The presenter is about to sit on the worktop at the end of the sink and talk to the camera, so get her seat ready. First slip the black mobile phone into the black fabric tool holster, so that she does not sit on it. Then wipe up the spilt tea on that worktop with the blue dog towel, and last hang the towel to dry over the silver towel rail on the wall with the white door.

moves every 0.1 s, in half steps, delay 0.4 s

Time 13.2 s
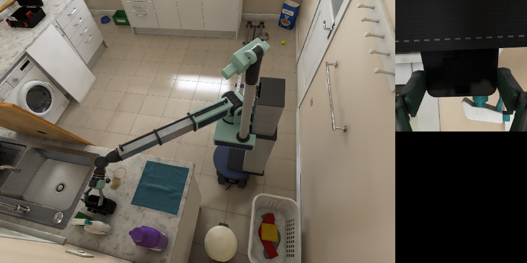C558 R321794322479538410597500477081e355774385

hold
hold
hold
hold
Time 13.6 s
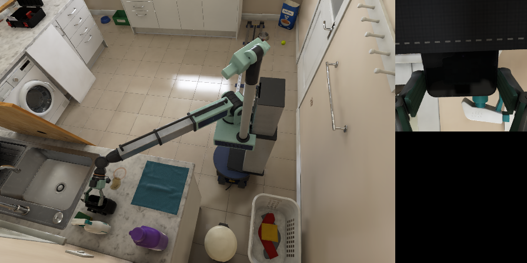C558 R321794322479538410597500477081e355775385

hold
hold
hold
hold
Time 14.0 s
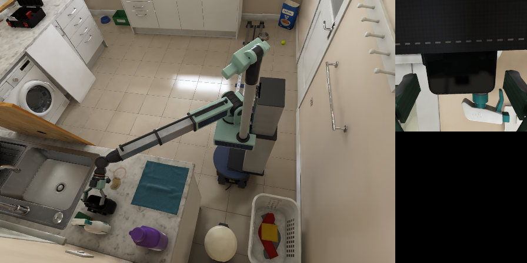C558 R321795322479537410597500477095e355775385

hold
hold
hold
R501498503
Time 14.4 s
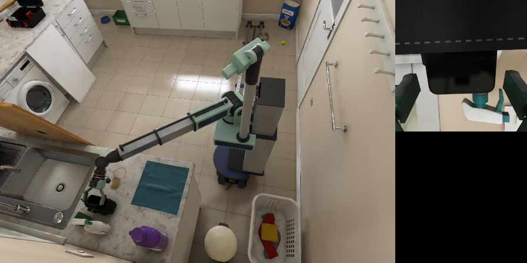C558 R321795322479538410597500477095e355775385

R502494510
R504484524
R510474542
R515470555501496503500
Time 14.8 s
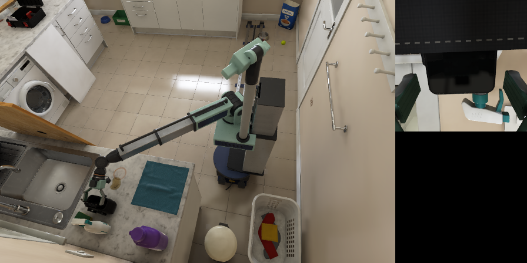C558 R321795322479538410597500477095e355775385

R522472563505490504500
R531482562508480510497
R543496559514470517500
R552508554517458525494
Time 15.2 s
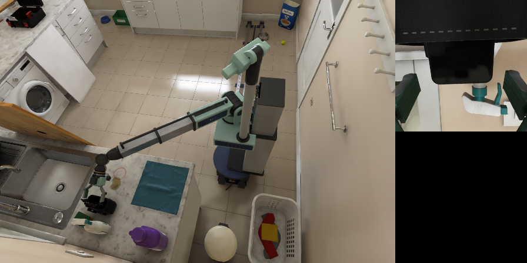C558 R322792326479538410597500477095e356773388

R557520552522450530500
R559526549523446532497
R562528548523444532500
R562528548524444530500
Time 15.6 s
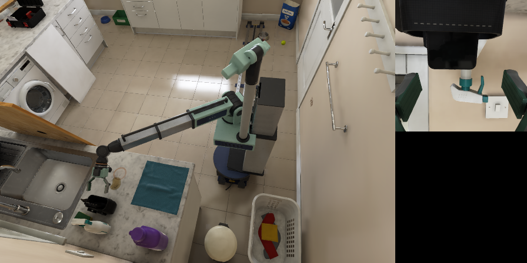C558 R328789337487541410599508489090e358769398

R561528550525444531497
R560528551525444531494
R560528551525444533500
R560528551525444533500
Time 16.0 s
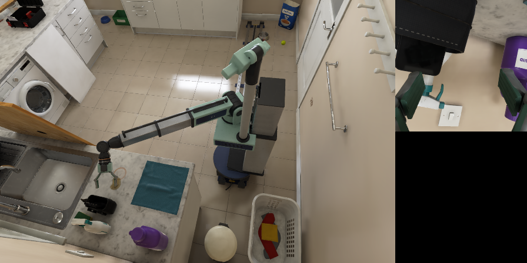C558 R338793345506552415594526522086e358767403

R560528551525444533497
R560528551525444531494
R560528551524444530500
R560528551525444531500
